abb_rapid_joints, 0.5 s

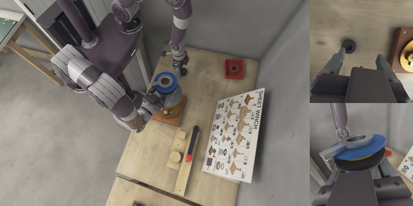R joints 6 41 41 95 -92 -88 3, 392 1 289, 7 100 -4, 100 -7 1, 74. L joints 6 38 34 115 -2 -15 2, 355 219 107, 15 0 -99, 10 -99 1, 83. Torso joints 895. Base. Camera 619 -305 1033, -28 26 -92, 83 54 -11
T_ROB_R: MoveAbsJ [6.0,40.8,41.3,94.6,-92.3,-88.2,2.8], vmax, fine, tool0;
T_ROB_R: g_MoveTo 73.9;
T_ROB_L: MoveAbsJ [6.1,37.6,33.7,115.4,-2.2,-15.4,1.9], vmax, fine, tool0;
T_ROB_L: g_MoveTo 82.8;
Set_torso [895.1];
Set_base [0.0,0.0,0.0];

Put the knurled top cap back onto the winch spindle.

T_ROB_R: MoveAbsJ [6.2,56.5,39.9,84.6,-92.4,-88.5,-1.3], vmax, fine, tool0;
T_ROB_R: g_MoveTo 64.8;
T_ROB_L: MoveAbsJ [14.3,46.6,31.2,106.8,0.3,-4.5,0.0], vmax, fine, tool0;
Set_torso [893.3];
Set_base [0.1,0.0,0.0];
